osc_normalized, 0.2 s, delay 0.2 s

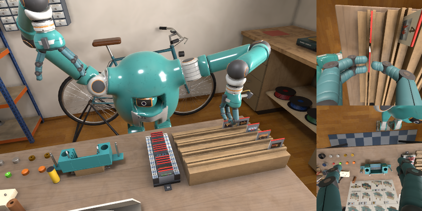R 311 -310 324, 0 0 -100, 0 100 0, 126, tips 0 -75 146, 12 74 147, -12 74 147. L 391 310 56, 0 -1 -100, 100 -1 0, 7, tips 0 13 129, 12 -12 131, -12 -11 130. Base. Camera 1010 -64 598, -83 11 -55, 17 98 -6

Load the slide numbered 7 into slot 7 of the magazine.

[0.000, 0.000, 0.000, 0.000, 0.000, 0.000, -1.00, 0.000, 0.000, 0.000, 0.000, 0.000, 0.000, 0.000, 0.000, 0.000, 0.001, 0.002, -0.004, 0.000, 0.000, 0.000, 1.00, 0.000, -0.009, 0.000, 0.000, 0.016, 0.000, 0.000, 0.013, 0.000, 0.000, 0.000, 0.000]
